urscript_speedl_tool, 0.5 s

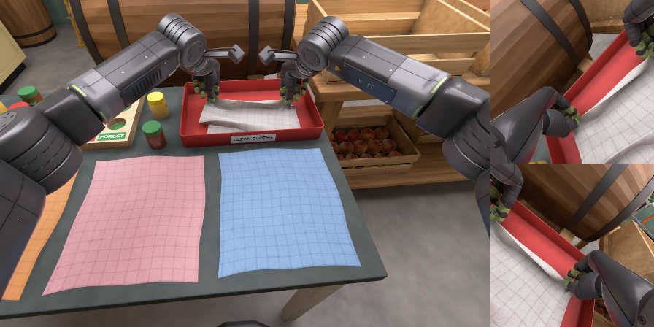R 118 404 555, 0 100 0, -12 0 99, 0, tips 15 41 125, 22 52 126, 2 49 126, -13 46 122, -28 49 109. L -86 403 560, 0 100 0, -16 0 -99, 0, tips 15 -40 124, 22 -51 126, 4 -50 125, -13 -47 121, -28 -49 109. Base. Head -3 42. Camera 444, 1 78 63, 100 -1 0

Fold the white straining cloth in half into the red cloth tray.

speedl(in_tool([0.000, 0.009, 0.008, 0.00, 0.00, 0.00]), a=5) # right
rq_move(255) # right
set_thumb([0.000, 0.000, 0.000]) # right
set_index([0.000, 0.000, 0.000]) # right
set_middle([0.000, 0.000, 0.000]) # right
set_ring([0.000, 0.000, 0.000]) # right
set_little([0.000, 0.000, 0.000]) # right
speedl(in_tool([-0.002, -0.009, 0.008, 0.00, 0.00, 0.00]), a=5) # left
rq_move(255) # left
set_thumb([0.000, 0.000, 0.000]) # left
set_index([0.000, 0.000, 0.000]) # left
set_middle([0.000, 0.000, 0.000]) # left
set_ring([0.000, 0.000, 0.000]) # left
set_little([0.000, 0.000, 0.000]) # left
set_base([0.000, 0.000, 0.000])
set_head([0.00, 0.00])
